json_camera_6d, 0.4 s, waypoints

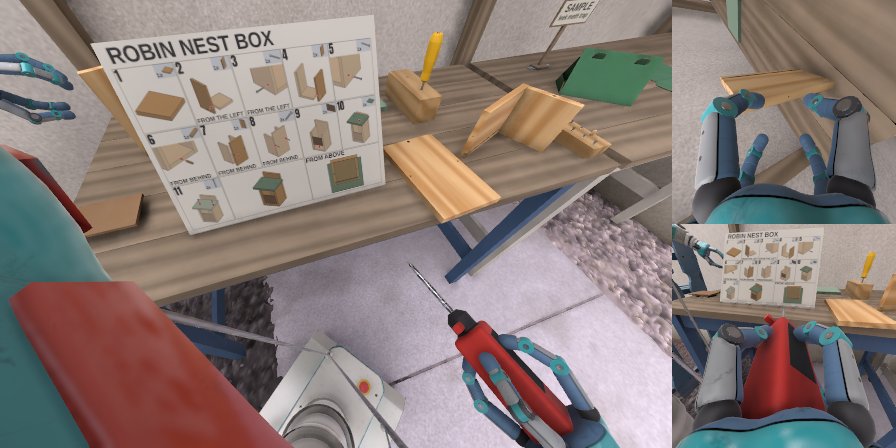R 186 156 268, -52 -70 49, 60 10 79, 34, tips 0 -24 122, 22 0 122, 0 23 122, -26 0 122. L -526 -247 430, 58 -13 81, 23 97 -1, 59, tips 0 36 123, 36 0 123, 0 -36 123, -36 0 123. Base. Head 35 55. Camera 1224, 0 -57 -82
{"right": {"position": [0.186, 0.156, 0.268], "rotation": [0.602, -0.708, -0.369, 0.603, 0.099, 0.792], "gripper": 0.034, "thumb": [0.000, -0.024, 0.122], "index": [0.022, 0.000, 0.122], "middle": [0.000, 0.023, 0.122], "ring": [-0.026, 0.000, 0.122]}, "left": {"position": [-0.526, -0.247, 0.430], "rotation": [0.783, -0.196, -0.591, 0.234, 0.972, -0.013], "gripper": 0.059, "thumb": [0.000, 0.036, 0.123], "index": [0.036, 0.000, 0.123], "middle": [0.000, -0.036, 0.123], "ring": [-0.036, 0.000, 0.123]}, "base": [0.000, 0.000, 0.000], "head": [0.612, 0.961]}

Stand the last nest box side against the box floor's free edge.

{"right": {"position": [0.186, 0.156, 0.268], "rotation": [0.602, -0.708, -0.369, 0.602, 0.100, 0.792], "gripper": 0.019, "thumb": [0.000, 0.015, 0.090], "index": [-0.025, 0.001, 0.073], "middle": [-0.002, -0.025, 0.072], "ring": [0.024, 0.001, 0.071]}, "left": {"position": [-0.510, -0.241, 0.457], "rotation": [0.756, -0.131, -0.641, 0.212, 0.976, 0.050], "gripper": 0.060, "thumb": [0.000, 0.036, 0.123], "index": [0.037, 0.000, 0.123], "middle": [0.000, -0.037, 0.123], "ring": [-0.037, 0.000, 0.123]}, "base": [0.000, 0.000, 0.000], "head": [0.612, 0.961]}
